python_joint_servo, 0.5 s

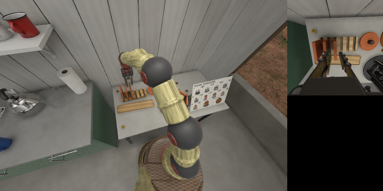R joints -30 28 23 70 0 59 13, 624 346 221, 0 -1 -100, 30 -95 0, 29. Torso joints 186. Base. Camera 49 200 923, 54 1 -84, 3 -100 0
arm.servo_j([-0.526, 0.490, 0.404, 1.220, -0.002, 1.026, 0.224])
arm.gripper.move(0.029)
torso.move(0.186)
base.move(0.000, 0.000, 0.000)

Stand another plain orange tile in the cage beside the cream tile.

arm.servo_j([-0.525, 0.498, 0.413, 1.222, 0.002, 1.003, 0.228])
